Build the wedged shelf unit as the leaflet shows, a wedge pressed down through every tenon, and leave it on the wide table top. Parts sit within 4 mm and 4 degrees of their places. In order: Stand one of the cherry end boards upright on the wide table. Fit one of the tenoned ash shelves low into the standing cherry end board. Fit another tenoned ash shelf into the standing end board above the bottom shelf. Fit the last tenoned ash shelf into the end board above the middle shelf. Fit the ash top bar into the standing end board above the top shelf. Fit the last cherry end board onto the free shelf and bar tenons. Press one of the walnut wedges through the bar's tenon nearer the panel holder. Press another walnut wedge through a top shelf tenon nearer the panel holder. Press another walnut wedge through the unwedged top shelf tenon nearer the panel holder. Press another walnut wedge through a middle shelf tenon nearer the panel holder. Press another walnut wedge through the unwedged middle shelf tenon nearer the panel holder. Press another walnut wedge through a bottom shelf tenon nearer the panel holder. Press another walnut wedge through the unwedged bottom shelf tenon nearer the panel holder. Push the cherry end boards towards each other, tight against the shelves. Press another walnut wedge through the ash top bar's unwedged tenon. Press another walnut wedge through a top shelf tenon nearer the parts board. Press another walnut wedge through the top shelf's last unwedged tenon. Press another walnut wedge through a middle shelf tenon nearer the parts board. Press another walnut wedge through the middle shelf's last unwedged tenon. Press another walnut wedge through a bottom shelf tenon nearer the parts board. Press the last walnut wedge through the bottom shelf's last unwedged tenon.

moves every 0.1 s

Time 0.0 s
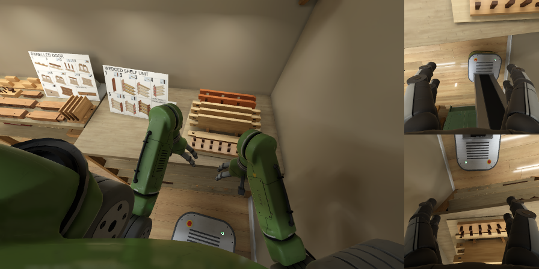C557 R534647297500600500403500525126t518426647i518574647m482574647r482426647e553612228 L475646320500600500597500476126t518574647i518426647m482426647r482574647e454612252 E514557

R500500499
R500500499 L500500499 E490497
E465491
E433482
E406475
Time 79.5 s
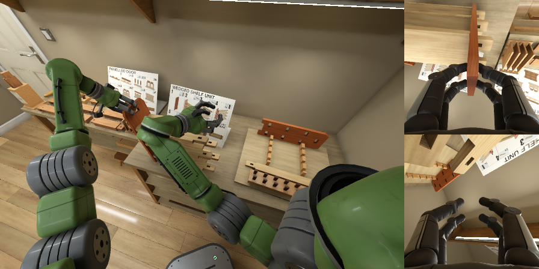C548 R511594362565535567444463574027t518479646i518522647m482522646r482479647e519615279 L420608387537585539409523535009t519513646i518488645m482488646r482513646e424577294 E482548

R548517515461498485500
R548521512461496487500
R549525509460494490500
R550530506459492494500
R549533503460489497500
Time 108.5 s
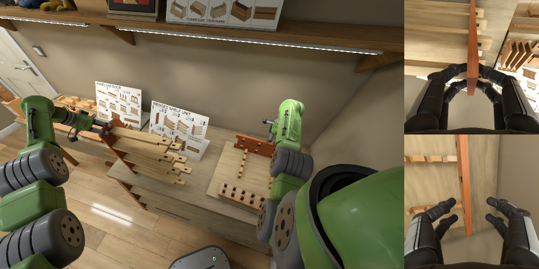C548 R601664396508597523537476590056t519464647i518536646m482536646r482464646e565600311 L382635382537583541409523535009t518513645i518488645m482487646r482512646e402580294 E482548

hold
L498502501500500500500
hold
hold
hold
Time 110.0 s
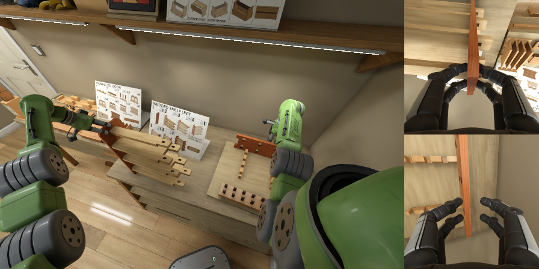C548 R602664395508597523537476590032t519476647i518524646m482524646r482475646e566600309 L382634381537584541409522536009t519513645i518488645m482487646r482512646e403580292 E482548

Rt500502500i500497500m500497500r500503500
Rt500509498i500488497m500488497r500512497
Rt500497502i500505503m500505503r500496503
Rm500504502
hold
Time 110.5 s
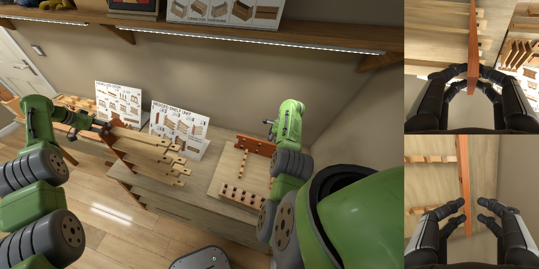C548 R602664395508597523537476590022t519480646i518518646m482519646r482481646e566600309 L382634381537584541409522536009t519513645i518488645m482487646r482512646e403580292 E482548

hold
Ri500501500
Rm500501500r500499500
R499498498
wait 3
R499506499 L499506499
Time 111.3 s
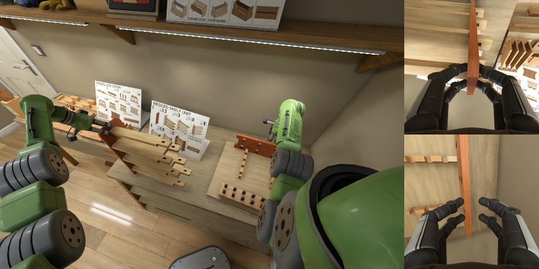C548 R602664394508597523537476590026t519479647i518521647m482522647r482479647e566600309 L382634381537584541409522536009t519513645i518488645m482487646r482512646e403580292 E482548

R499513499 L499508499
R499520500 L499511498
R500524501 L499513498
R499527501
R499527500 L500513498
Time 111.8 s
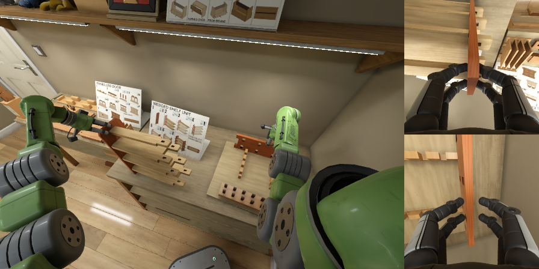C548 R602675395508597522537476590026t519479647i518521647m482522647r482478647e566604311 L381635382536583542409522536009t519513645i518488645m482487646r482512646e403580293 E482548

R498526500
R499526500
R499527500 L500513498
R499526500
R498521500
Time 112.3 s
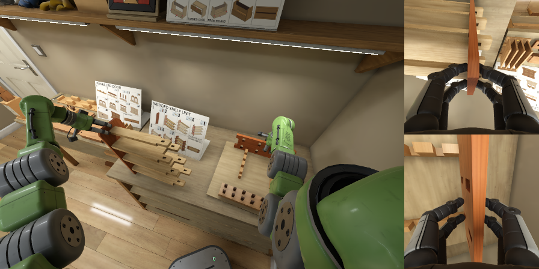C548 R602689395508597522537476590026t519479647i518521647m482522647r482478647e567608313 L381635382536583542409522536009t519513645i518488645m482487646r482512646e403580293 E482548

R498515500
R498508499
R499502499
hold
R499499500500500499500
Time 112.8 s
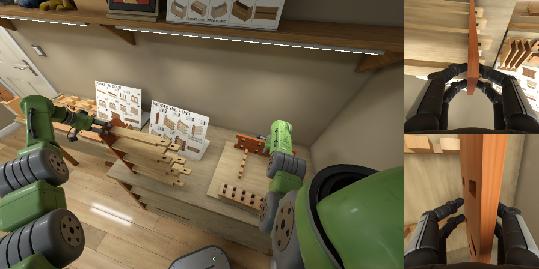C548 R602695395508597523537476590026t519479647i518521647m482522647r482478647e567610314 L381635382536583542409522536009t519513645i518488645m482487646r482512646e403580293 E482548

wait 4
R498499500
R498499501
hold
hold
hold
Rt500505500i500494500m500495500r500506500
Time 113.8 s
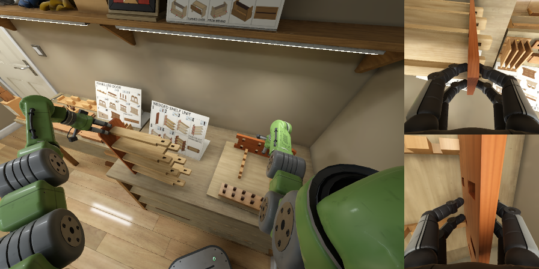C548 R602695395509597523537476590026t519479647i518521647m482522647r482479647e567610314 L381635382536583542409522536009t519513645i518488645m482487646r482512646e403580293 E482548

hold
Rt500505500m500495500
Rt500505500i500494500m500494500r500506500
Rt500505500i500494500m500495500r500506500
Rt499500500i500499500m500494500r500503500
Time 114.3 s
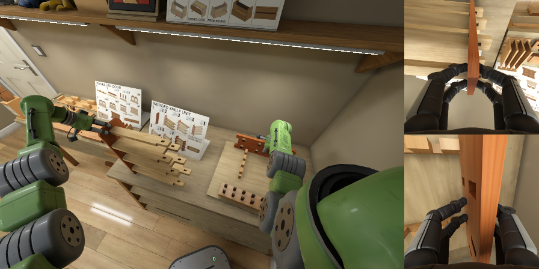C548 R602695395509597523537476590014t519485647i518515648m482515647r482485647e567610314 L381635382536583542409522536009t519513645i518488645m482487646r482512646e403580293 E482548

Rt500506497i500490496m500491496r500510496
Rt500517492i500475487m500476488r500525487
Rt500527485i500462476m500464477r500537476
Rt500528484i500461474m500462475r500539474
R499496500t500527485
R499491501r500538476 L501514498
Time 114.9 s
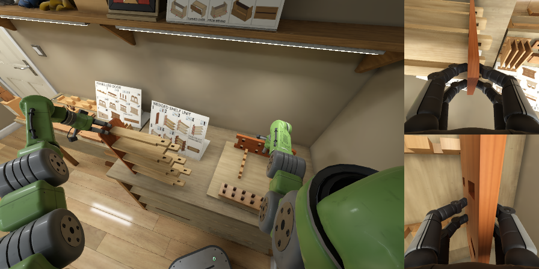C548 R602695395509597522537476590010t518487645i518513646m482513646r482487646e567610314 L381635382536583542409522536009t519513645i518488645m482487646r482512646e403580293 E482548

R499483501e498502496 L504514497500499501500e506519496
R499475501e497503494 L508513495501499502500e512528491
R494469499501499498500 L511513494501499503500
R486465497502496495500 L511513494501499503500
R471467493503492489500 L507514495
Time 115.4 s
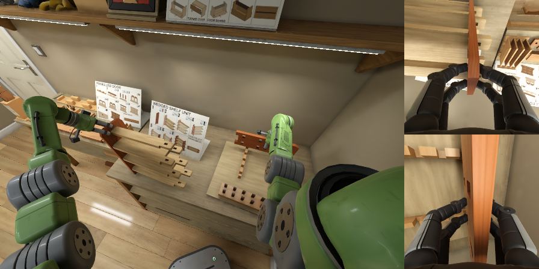C548 R600684395511597523535474590009t518487646i518513646m482513646r482487646e563610309 L384634381532584544408517536009t519513645i518488645m482487646r482512646e407589289 E482548

R454466488505488482500
R441466483506485477500
R436467481506483475500 L499515499
R435470478506482474500
R436472476507481473500
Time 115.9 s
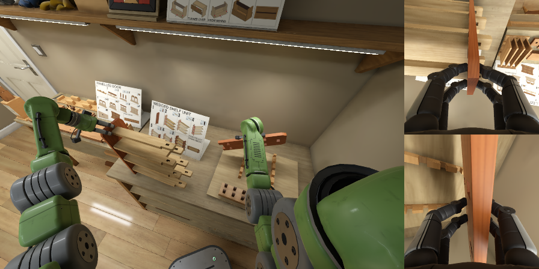C548 R572665386540582541493458591009t518487646i518512646m482513646r482487646e544618284 L386634380532584545408516536009t518513645i518488645m482487646r482512646e408589289 E482548

R437475473507481473500
R437478469507481473500
R438482466507481473500
R439486463507481473500
R440490460507481473500
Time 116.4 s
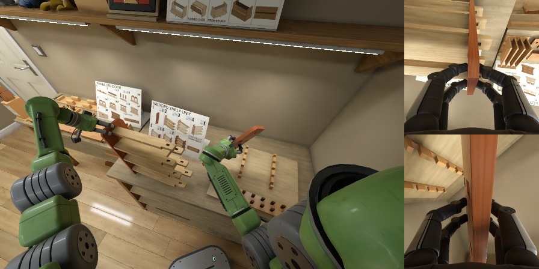C548 R543654372554554565447462576009t518487646i518512646m482513645r482487646e542623261 L386634380532584545408516536009t518513645i518488645m482487646r482512646e408589289 E482548

R442493458507481473500
R444495456507481473500 L500515499
R446498453507481473500
R448501454507482474500
R451503457507483475500i500463476m500464477r500538475
